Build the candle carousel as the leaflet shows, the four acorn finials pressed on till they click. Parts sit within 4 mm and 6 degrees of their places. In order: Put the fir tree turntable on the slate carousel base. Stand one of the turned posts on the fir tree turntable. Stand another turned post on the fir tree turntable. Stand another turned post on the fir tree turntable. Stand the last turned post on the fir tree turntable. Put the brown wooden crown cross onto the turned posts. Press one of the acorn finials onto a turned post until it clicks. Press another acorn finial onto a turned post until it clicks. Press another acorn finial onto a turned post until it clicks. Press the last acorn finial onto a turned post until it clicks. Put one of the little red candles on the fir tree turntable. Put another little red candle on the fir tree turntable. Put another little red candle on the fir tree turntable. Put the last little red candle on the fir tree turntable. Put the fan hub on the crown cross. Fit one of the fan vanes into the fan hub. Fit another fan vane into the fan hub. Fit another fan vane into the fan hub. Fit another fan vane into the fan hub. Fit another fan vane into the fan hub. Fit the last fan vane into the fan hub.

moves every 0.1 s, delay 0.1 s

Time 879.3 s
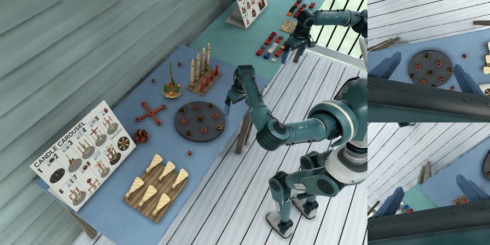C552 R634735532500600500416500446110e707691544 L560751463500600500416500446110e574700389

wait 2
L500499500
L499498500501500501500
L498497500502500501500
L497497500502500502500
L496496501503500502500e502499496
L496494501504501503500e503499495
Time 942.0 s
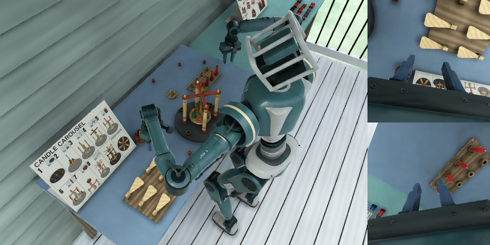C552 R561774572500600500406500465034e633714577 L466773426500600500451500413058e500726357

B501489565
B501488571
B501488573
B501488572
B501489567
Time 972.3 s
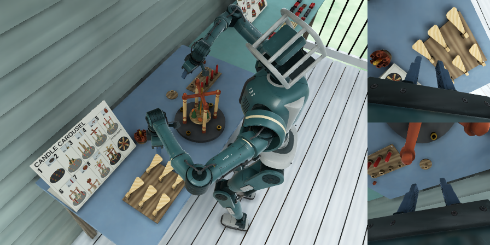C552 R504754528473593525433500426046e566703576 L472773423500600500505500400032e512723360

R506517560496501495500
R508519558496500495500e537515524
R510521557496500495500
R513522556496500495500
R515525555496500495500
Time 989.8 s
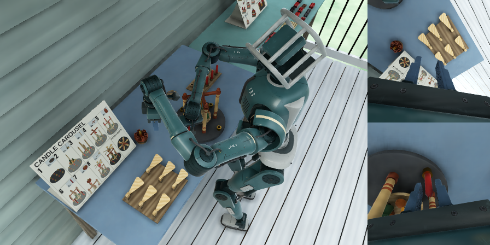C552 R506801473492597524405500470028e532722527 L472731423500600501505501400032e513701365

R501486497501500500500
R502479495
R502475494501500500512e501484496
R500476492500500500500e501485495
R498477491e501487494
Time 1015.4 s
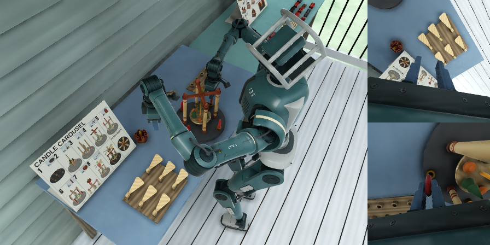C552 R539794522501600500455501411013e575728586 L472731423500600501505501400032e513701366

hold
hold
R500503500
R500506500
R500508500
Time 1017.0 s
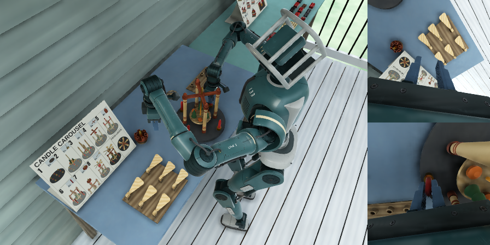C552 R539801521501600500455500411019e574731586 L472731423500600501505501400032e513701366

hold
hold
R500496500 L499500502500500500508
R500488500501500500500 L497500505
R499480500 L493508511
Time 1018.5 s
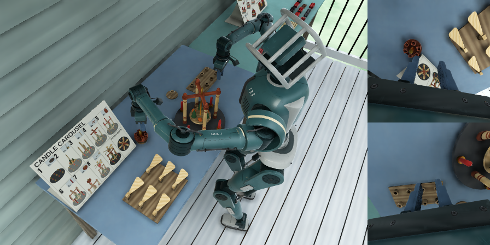C552 R554777552500600499454500411028e616724594 L450775456501600500505500400040e496716397

R525487551 L481541528
R520490542 L485533522
R514496531 L490524514
R508500519 L494516508
R504504509 L497510503500500501500
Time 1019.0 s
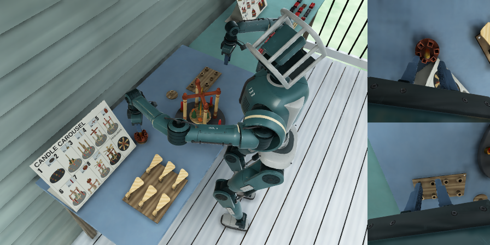C552 R563773572501600499455500411028e635726590 L444791466500600500505500400040e495725412

L499504501
L500501500
R500501500
hold
hold
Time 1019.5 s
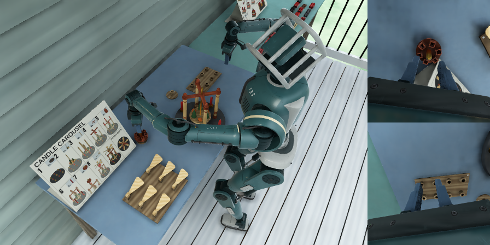C552 R564774572501600500455500411028e636726589 L444792466500600500505500400040e495726412

L500507500
L500515499
L500522499
L499522500500500500488
L500519500
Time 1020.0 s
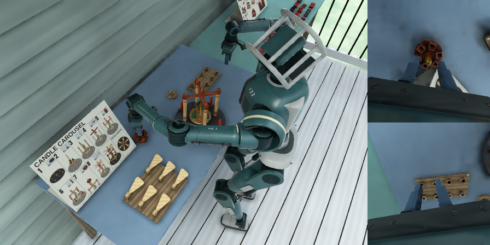C552 R564774572501600500454500411028e636726589 L444800466500600500506500400037e495730413

L500513500500500500463
hold
hold
L500500500
L500499500
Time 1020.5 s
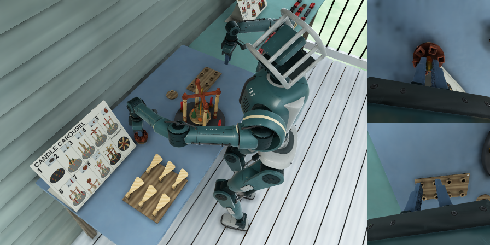C552 R564774572501600500454500411028e636726590 L444803466500600500506500400012e495732414

L500493500
L500487500
L501480500
L505476501
Re499500500 L517468501e499477482
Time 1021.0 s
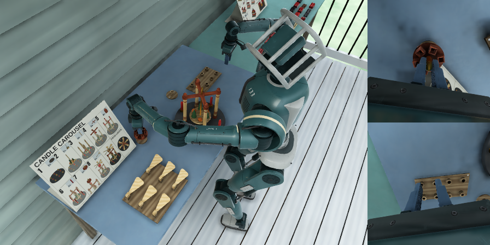C552 R564774572501600500454500411028e636726590 L444795466500600500506500400012e495728412

L530462500
L539457500
L542455501
L544454502
L545455504
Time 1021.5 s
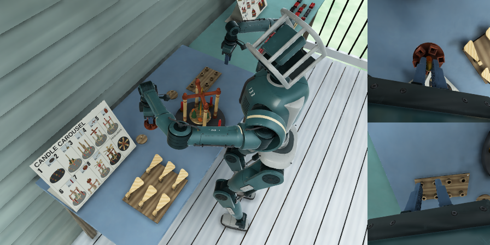C552 R564774572501600500455500411028e636726590 L464773467499600500505500400012e496714399

L546456507
L547457511e506475499
L548459515e506475506
L549462518e506476511
L548465523e506477519
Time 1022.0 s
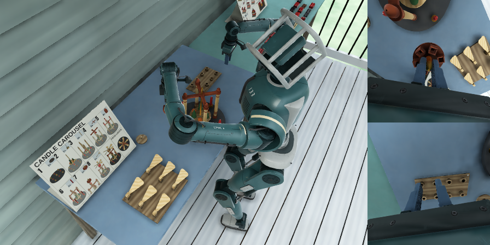C552 R564774572501600500454500411028e636726590 L489751474500600500506500400012e499701399

L548467527e507477524
L548470530e508478530
L546473532e510479533
L541477531e511482534
L535482529e511486531
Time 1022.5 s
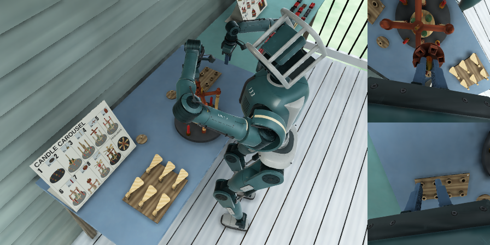C552 R564774572501600500454500411028e636726590 L513735490500600500505500400012e504689415

L526490522e509491523
L517497515
L509502508
L504503503
hold
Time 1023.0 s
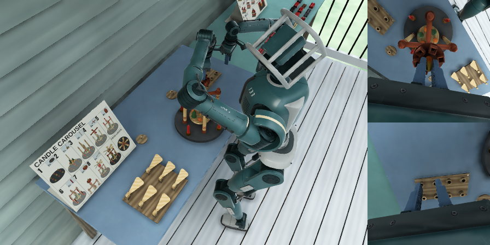C552 R564774572501600500455500411028e636726590 L522734497500600500505500400012e507687423

L499501500
hold
hold
L500503500
L501506501
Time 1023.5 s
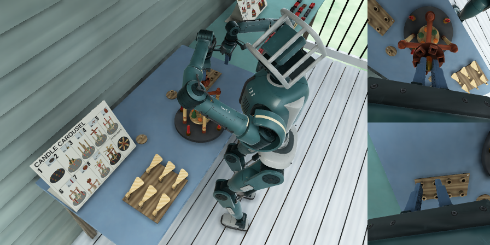C552 R564774572501600500454500411028e636726590 L521734497501600500505500400012e507687423

L501507501
L500507500
L500507500
L500507500
L500508500
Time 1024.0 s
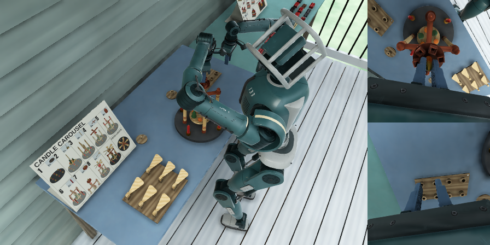C552 R564774572501600500454500411028e636726590 L522738497501600500505500400012e506689424

L500510500
L500510500
L500509500
hold
hold
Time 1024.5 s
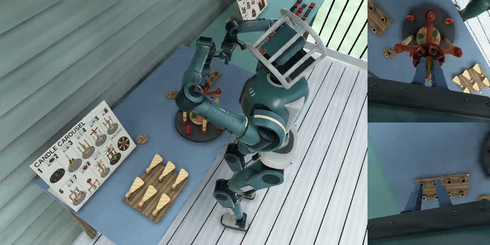C552 R564774572501600500454500411028e636726590 L522742497500600500505500400012e505691424

hold
L500500500500500500516
hold
hold
hold
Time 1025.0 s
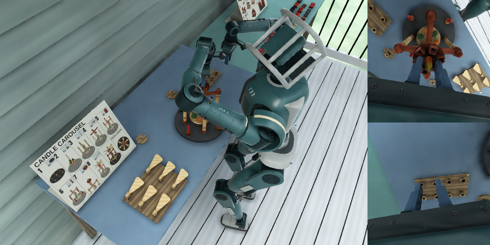C552 R564774572501600500454500411028e636726590 L522742497500600500505500400028e505691424

L500497500
L500490500
L500482500
L500476499
L497476494500499500504
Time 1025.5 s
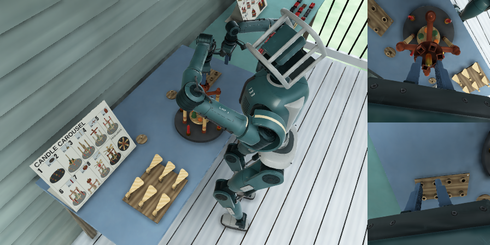C552 R564774572501600500454500411028e636726590 L522736497501600500505500400028e506688424

L493480486500496500500
L486493475500492501500e498495474
L480508464500489501500e494502462
L476522457500487500500e492510455
L475531455500486500500
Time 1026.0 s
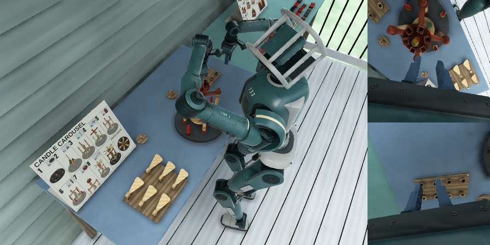C552 R564774572501600500454500411028e636726589 L514735482500600501521501402032e505688408

L475535455499486501500
L476536456499487501500
L476536456499487501500
L476536455500487501500e505520456
L476536455500487501500
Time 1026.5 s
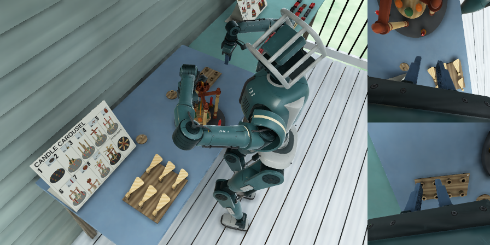C552 R564774572501600500454500411028e636726589 L500754458498600500544501410032e504699383

L476536456499486501500
L475537456499486500500
R500500500 L476537456499487500500
L476536456499487501500
L476536456499487501500e516518472
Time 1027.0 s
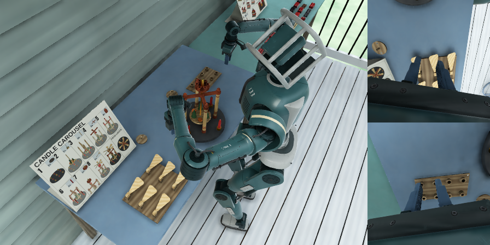C552 R564774572501600500454500411028e636726589 L487774434498600498565500424032e510712364

L476536456499487501500e517515474
L476536456500486501500e517515477
L477533459500487501500
L480530464499489501500
L485524472499492501500
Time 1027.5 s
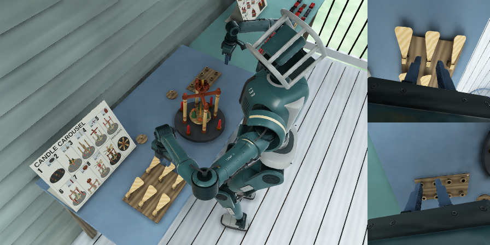C552 R564774572501600500454500411028e636726589 L476793411497600496581500441032e518720353

L490519482499495501500
L494513490500497501500
L498509496
L499504499
hold
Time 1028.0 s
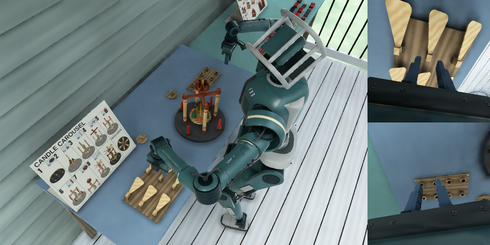C552 R564774572501600500454500411028e636726590 L473799406497600496584501446032e519722352

L500500500
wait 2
L500506500
L500512499
L500517499
L500518499500500501494
